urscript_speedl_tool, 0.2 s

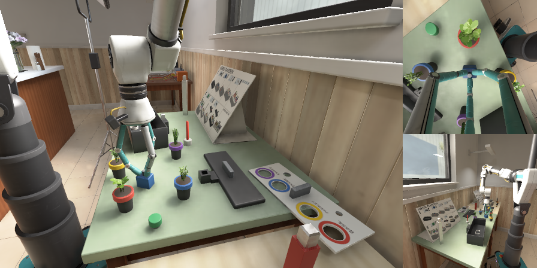R -153 313 447, 0 100 0, -68 0 74, 13, tips 0 -13 200, 11 6 200, -11 7 200. Base. Camera 362, 0 41 91, 100 -1 0

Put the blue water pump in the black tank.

speedl(in_tool([0.002, -0.001, 0.005, 0.00, 0.00, 0.00]), a=5)
rq_move(255)
set_thumb([0.000, 0.020, 0.001])
set_index([-0.023, -0.011, 0.000])
set_middle([0.019, -0.011, 0.000])
set_base([0.000, 0.000, 0.00])
